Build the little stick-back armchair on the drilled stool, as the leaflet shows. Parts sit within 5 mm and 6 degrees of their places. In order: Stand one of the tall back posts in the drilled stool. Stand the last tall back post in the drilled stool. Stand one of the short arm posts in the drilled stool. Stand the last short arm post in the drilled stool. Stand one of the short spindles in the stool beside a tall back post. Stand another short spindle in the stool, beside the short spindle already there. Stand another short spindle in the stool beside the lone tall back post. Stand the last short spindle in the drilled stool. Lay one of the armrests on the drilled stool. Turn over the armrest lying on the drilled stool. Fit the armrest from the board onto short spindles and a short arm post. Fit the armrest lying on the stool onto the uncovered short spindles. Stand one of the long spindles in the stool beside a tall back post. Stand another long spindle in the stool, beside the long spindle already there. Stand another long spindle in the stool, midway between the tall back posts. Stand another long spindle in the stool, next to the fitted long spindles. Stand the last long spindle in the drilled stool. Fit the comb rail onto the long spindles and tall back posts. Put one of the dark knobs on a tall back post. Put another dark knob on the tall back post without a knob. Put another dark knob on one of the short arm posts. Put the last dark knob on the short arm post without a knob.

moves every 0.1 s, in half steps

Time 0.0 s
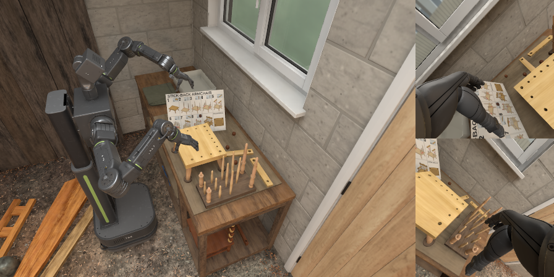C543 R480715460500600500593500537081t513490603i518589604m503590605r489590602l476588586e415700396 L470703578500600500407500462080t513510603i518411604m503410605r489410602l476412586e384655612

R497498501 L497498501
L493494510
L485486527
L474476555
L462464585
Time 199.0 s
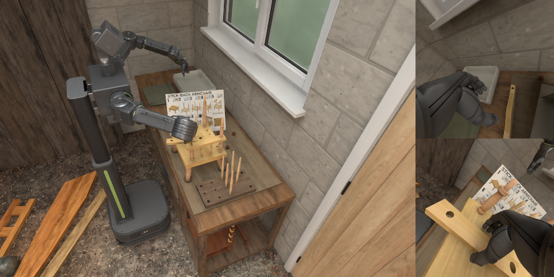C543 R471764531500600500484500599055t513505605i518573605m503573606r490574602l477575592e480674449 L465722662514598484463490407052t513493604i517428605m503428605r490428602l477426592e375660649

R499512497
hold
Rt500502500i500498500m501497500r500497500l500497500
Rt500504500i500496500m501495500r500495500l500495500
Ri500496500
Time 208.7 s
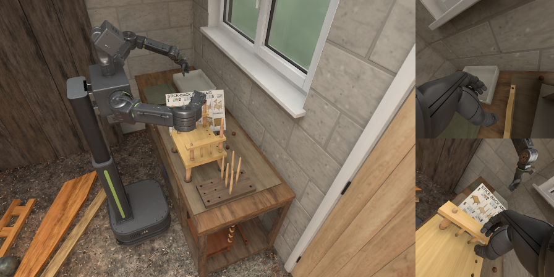C543 R485726543501600502475498597024t513522604i517558605m503560605r490558602l477560592e480662449 L465722662514598484463490407052t513493604i517428605m503428605r490428602l477426592e375660649

R552498370500544500500t500505499i500496499m500498499
R554500370498544499500t499500500i500499500m500499500
R554500370498544499500
R556502371498544499500t500498501
R558502372498546499500
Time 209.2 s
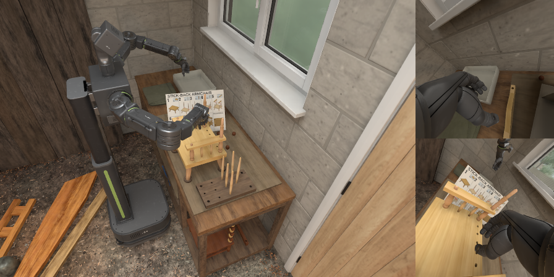C543 R497726516502600502507498600022t512522604i517556606m503557605r490557602l477559592e466665426 L465722662514598484463490407052t513493604i517428605m503428605r490428602l477426592e375660649

R566508378498548499500
R576514392499548497500
R587522412499548497500
R599532433497548497500e506496508
R611540456496548499500
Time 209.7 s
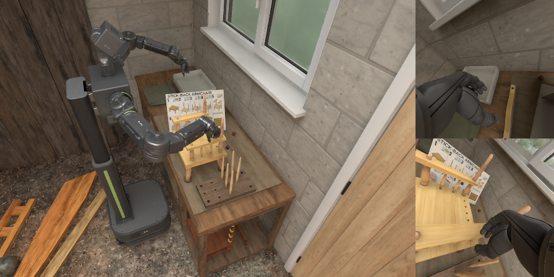C543 R513730494503600501540498591022t513522605i517556606m503557605r490557602l477559592e457669417 L465722662514598484463490407052t513493604i517428605m503428605r490428602l477426592e375660649

R621546478497548497500
R623552495499546497500
R622556505499544496500
R604558508499536496500
R573560507499526496500
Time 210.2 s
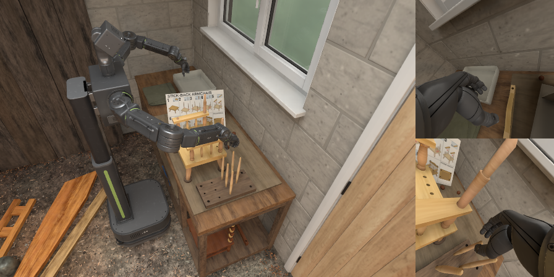C543 R538741492503600499567499574022t513522605i517556606m503557605r490557602l477559592e469668430 L465722662514598484463490407052t513493604i517428605m503428605r490428602l477426592e375660649

R541560505499516497500
R516560503
R504548501
R500530500
hold
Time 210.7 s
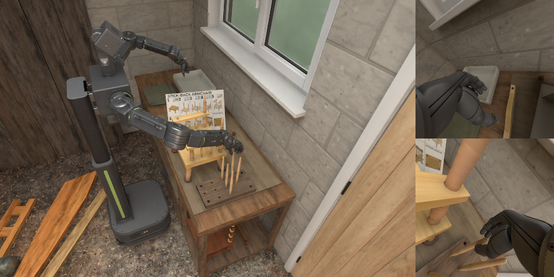C543 R544752492504600498572499569022t513522605i517556606m503557605r490557602l477559592e474673436 L465722662514598484463490407052t513493604i517428605m503428605r490428602l477426592e375660649

hold
hold
hold
R497502495
R496504492
hold
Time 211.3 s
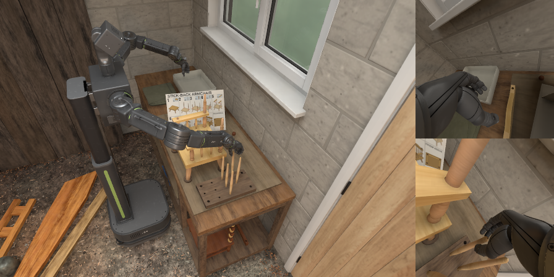C543 R544753492504600498572498569022t513522605i517556606m503557605r490557602l477559592e474673436 L465722662514598484463490407052t513493604i517428605m503428605r490428602l477426592e375660649

R497500495
hold
hold
hold
Rt500503500i500496500m500497500r500497500l500497500
Rt500505500i500494500m500495500r500494500l500495500
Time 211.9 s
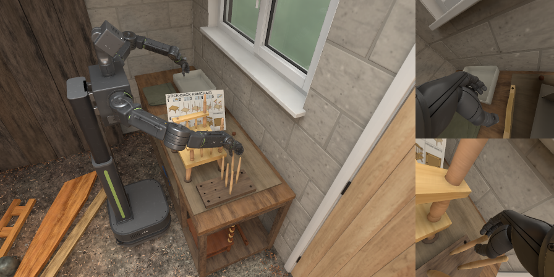C543 R544753491504600498572498569021t513523605i517556606m503556605r490556602l477558592e474673436 L465722662514598484463490407052t513493604i517428605m503428605r490428602l477426592e375660649

Rt500505500i500494500m500495500
Rt500505500i500494500m500495500r500494500l500495500
Rt500505500i500494500m500495500r500494500l500495500
Rt500505500i500493500m500495500r500494500l500494500
Rt500500499i500497500m500494500r500494500l500494500
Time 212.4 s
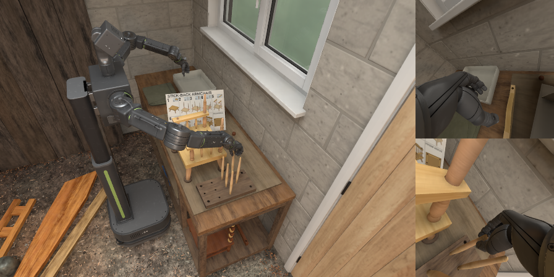C543 R544753491504600498572498569006t513529605i518548607m503548606r490546603l477549592e474673436 L465722662514598484463490407052t513493604i517428605m503428605r490428602l477426592e375660649

Ri500499499m500494500r500495500l500494500
Rt500503499i500496498m500499499r500496499l500494500
Rt501510498i500495498r500495499l500494500
hold
Rt501509498
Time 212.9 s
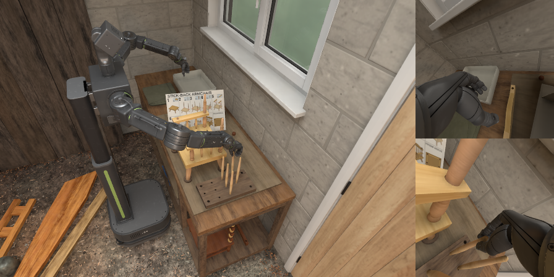C543 R544753491504600498572498569005t511527605i518544606m503546605r490539602l477541592e474673436 L465722662514598484463490407052t513493604i517428605m503428605r490428602l477426592e375660649

Rt502509498
hold
hold
R506484496503500503500
R513466492504500508500
